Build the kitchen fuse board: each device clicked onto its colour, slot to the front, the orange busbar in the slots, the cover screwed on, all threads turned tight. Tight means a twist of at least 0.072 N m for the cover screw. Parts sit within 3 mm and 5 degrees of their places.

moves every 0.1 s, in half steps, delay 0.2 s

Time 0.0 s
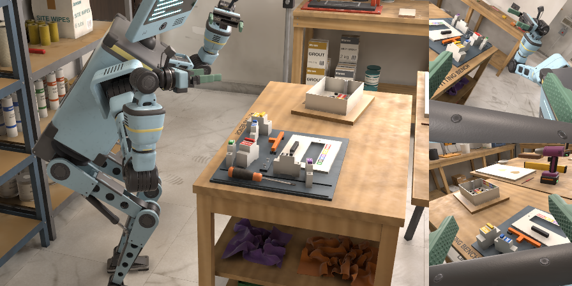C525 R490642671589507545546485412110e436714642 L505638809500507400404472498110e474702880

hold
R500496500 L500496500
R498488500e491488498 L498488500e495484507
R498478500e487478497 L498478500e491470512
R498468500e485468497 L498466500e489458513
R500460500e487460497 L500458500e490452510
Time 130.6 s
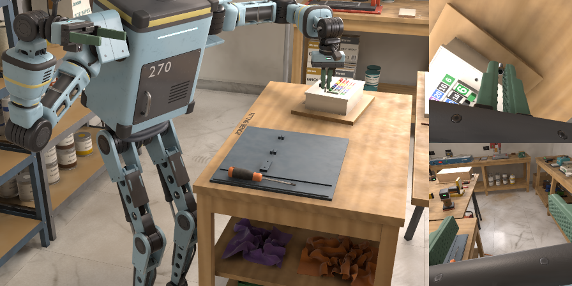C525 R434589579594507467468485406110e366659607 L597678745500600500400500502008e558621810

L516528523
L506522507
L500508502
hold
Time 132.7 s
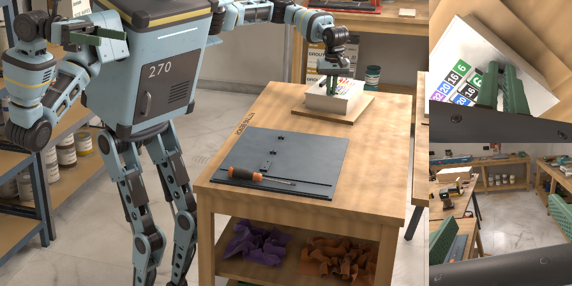C525 R434589579594507467468485406110e366659607 L600688750500600500400500506008e556622812

L500506500500606500500
L500506500500568500500
L498506500500526500500
hold
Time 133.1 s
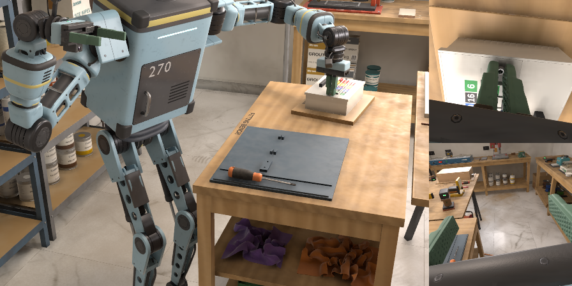C525 R434589579594507467468485406110e366659607 L600688750500600500429500571008e556622812

hold
R516514507503500505497 L498506500500500500510
R534532513505500513491 L498502500500500500508
R552552521509500521500 L500482502
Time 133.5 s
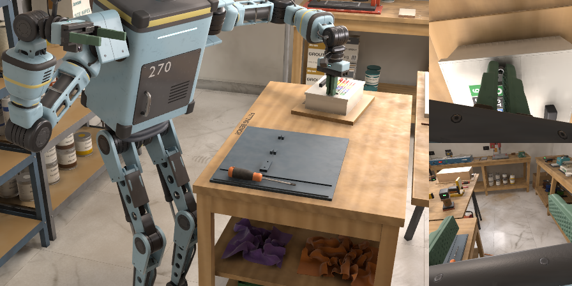C525 R435590580594508467469486406107e366659607 L600688750500600500433500574015e556622812

R564566528512500526494 L500456500
R571574531513502530500 L494428493498502500500
R573576531513502532494 L486416483494506501504
R573578531513500532500 L466430461486516503500
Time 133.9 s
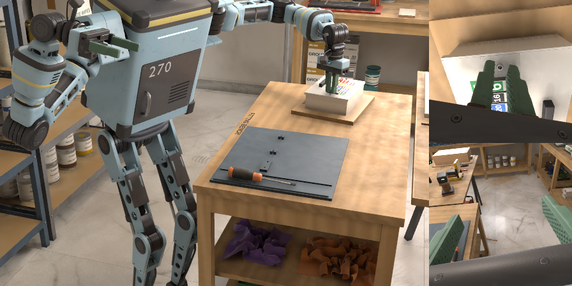C525 R446601584591525468471487405095e363655607 L600682750500600500433500574016e555621813

R570574529513500530494 L452452441481522504504
R555560524512502524500 L453470445482520504500
R539544518508502517500 L463480457486516501500
R532536513507500513500e499440488 L472486465488512501500
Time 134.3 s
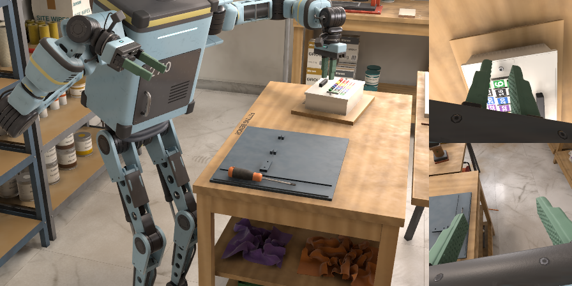C525 R463618591582550471472490404083e358639603 L591668740497599488443508582022e555619813

R529534512507500513493e522470481 L472488465488512503504
R536540514508502517500e564518465 L466484459486514501500
R550552521511502522500 L457480448482518500500
R559558525512502524494 L452474441477520499503
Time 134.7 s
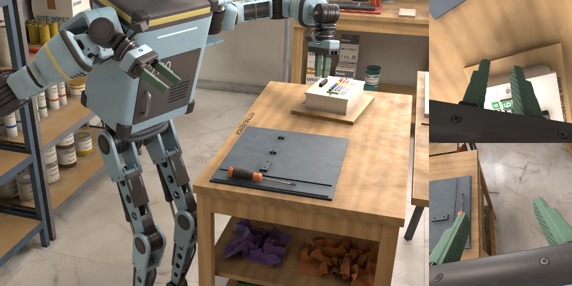C525 R470626595576560473473492404076e363633598 L585665732495598479451516586026e556619812

R566566530511502528500 L446472436475524500500
R569572533511502530494 L439470432475526498503
R571574533513502532500 L438468426472524496500
R571576531513502532494 L438468426472524496503
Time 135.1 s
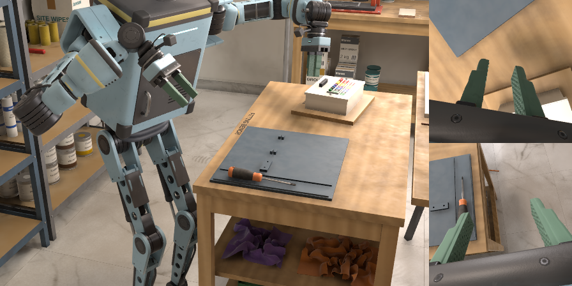C525 R482638600564574478473494404064e390642591 L575660720492594466465529589032e557620811

R569574531513502530500e606512504 L438468428472524494500
R569574533513504530494e594494505 L436468428472524492504e515500476
R567572532511504530500e587478505 L436466428472522492500e518498471
R567570532511502530493e589480512 L438464428472522492503
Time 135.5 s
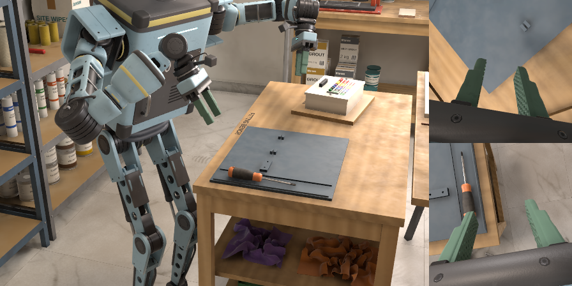C525 R497654607544588485472498404052e413645592 L562653704488586449482548586039e560621806

R568572529513502530500e590484518 L438468428471522490500
R568570529511504530494e595484528 L438466428469520489503
R566572530511504530500e597496537 L441468431471518488500
R562570529511504528500 L444468437473516490500
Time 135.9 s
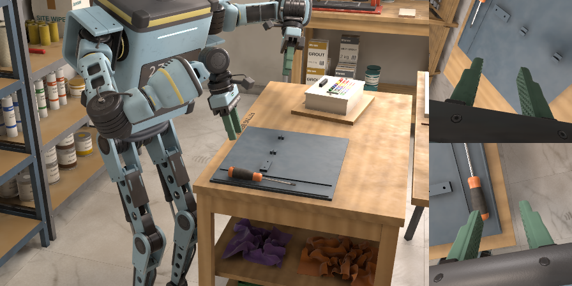C525 R512669614522597493471499404039e433641596 L548646688485574435500566575045e565622797

R550578523509502522500 L456476451480514492500
R536574514505502513500 L472482467487508495500
R516562507502500508500 L487492487493504497500
R505542503500500502497 L495498497
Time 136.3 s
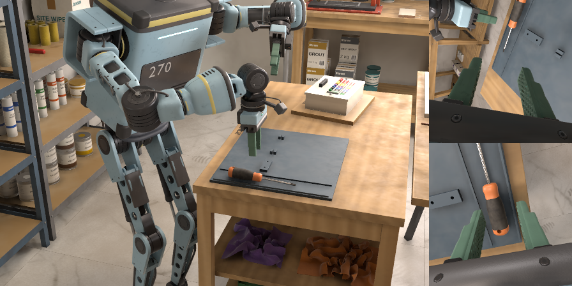C525 R525687621501600500469500405039e449644605 L538639675482563424513578561045e568623788

R500522502
hold
hold
hold
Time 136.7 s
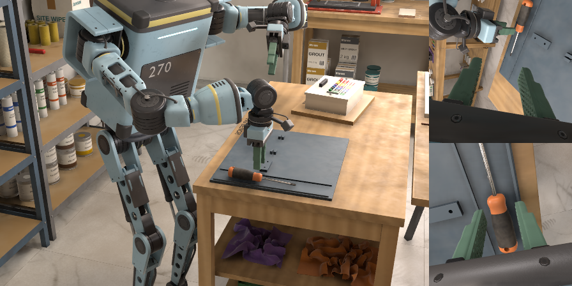C525 R525693621500600500469500405036e450646607 L537639675482562424514578560045e569624788

hold
R499516504
R498532509
R498542509
R499540504
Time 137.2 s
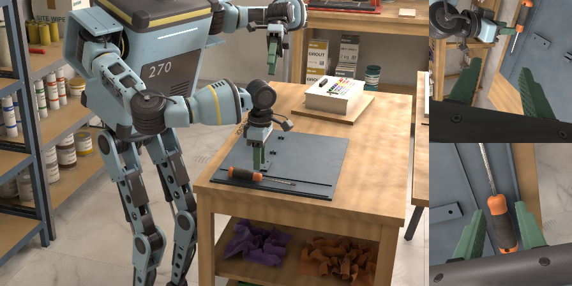C525 R525695622500600500469500405036e449648607 L537639675482562424514578560045e569624788

R498536502
R498530502
R500518500
hold
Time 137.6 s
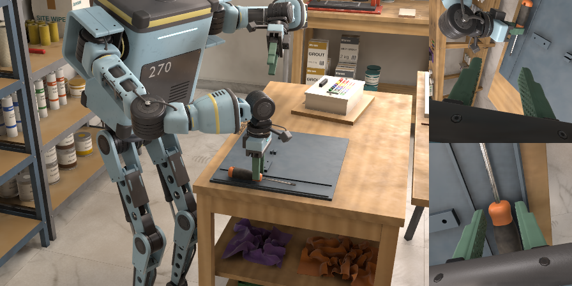C525 R525703623500600500468500405036e449651608 L537639675482562424514578561045e569624788

hold
R500500500500500500464
hold
hold
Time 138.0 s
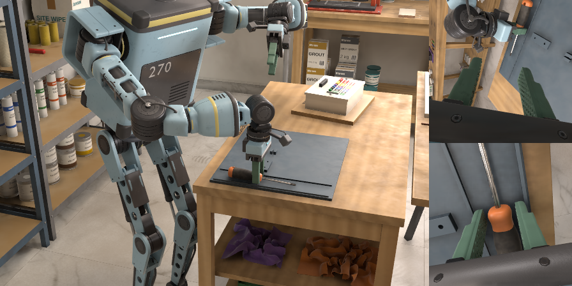C525 R525705623500600500469500405035e448651608 L537639675482562424514578560045e569624788

hold
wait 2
R500478502
R501454504502504500500
R504436507506514499500
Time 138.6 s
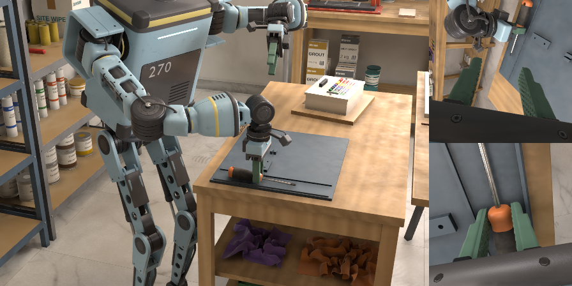C525 R525705623500600500469500405026e449651608 L537639675482562424514578561045e569624788

R503432514510526498500
R504444519514534499500
R505460521516536498500
R505472521516536498500
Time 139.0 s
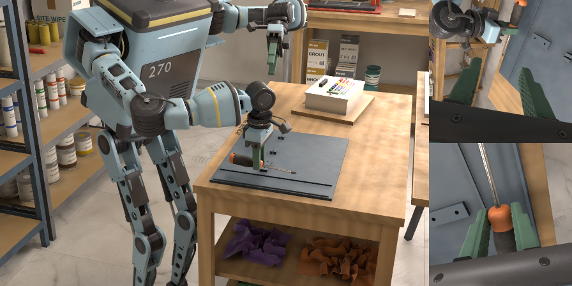C525 R525690626502600506453506412026e449647607 L537639675482562424514578560045e569624788

R507476521515534501500
R507476521515534503500
R505476521515536503500
R504478519517536502500
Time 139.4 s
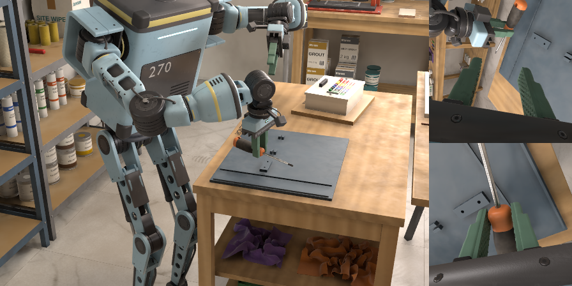C525 R526685630503599516434514426026e450647608 L537639675482562424514578561045e569624788

R504478519517534502500
R504478519517534504500e500494498
R504476519516534507500e499488496
R504476519516534507500e500494498
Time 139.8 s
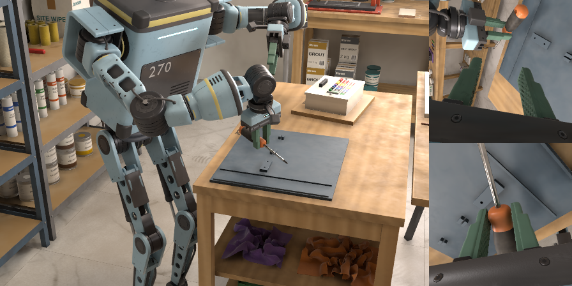C525 R527680634506596527417520448026e450648608 L537639675482562424514578561045e569624788

R505478521518534506500
R505478521518534508500
R504476519519532510500
R504476519519532510500
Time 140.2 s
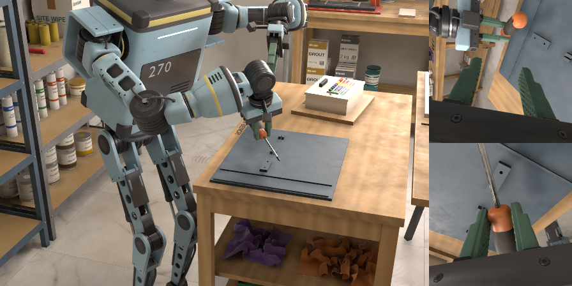C525 R528674639509592538405519476026e450647608 L537639675482562424514578561045e568624788

R507476521519532510500
R505474523517532512500
R505472523517530512500
R507468531519530512500
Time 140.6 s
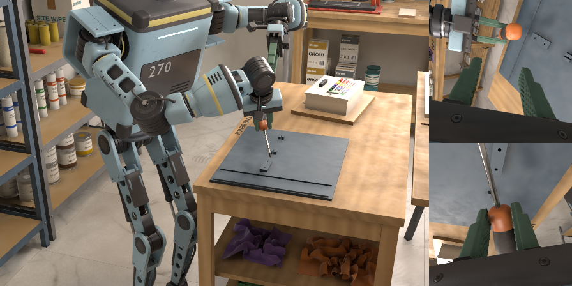C525 R529670642511588547401513499026e451648609 L537639675482562424514578561045e568624788

R510464537517528512500
R510464537512518509500
R507470531507510505500
R504484518
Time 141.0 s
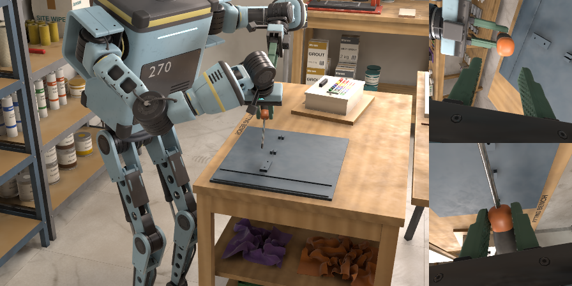C525 R531663649513583555402502520026e454648611 L537639675482562424514578561045e568624788

hold
hold
R500500500
L500502498
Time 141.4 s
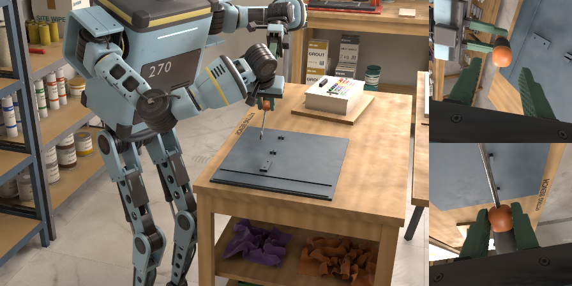C525 R531660652513582556403500523026e455647611 L537639675482562424514578561045e568624788

L499512488
L500524475498500498500
L500534463498502498500
L496538458
L492538455
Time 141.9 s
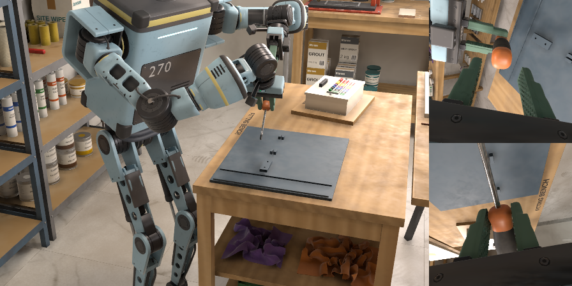C525 R531660652513582556403500523026e455647611 L537644670482561423515579560045e570626784

L490536455
L488536456
L488534458
L492528465
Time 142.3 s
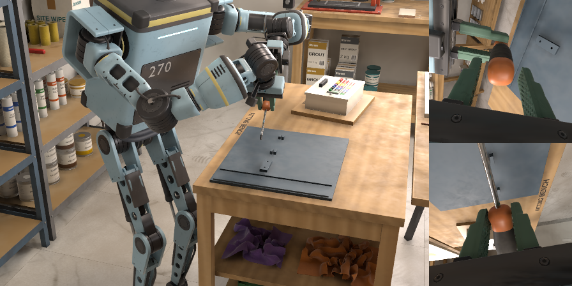C525 R531660652513582556403500523026e455647611 L535651661481562423515579560045e571632773

L494520473
L497510486
hold
hold
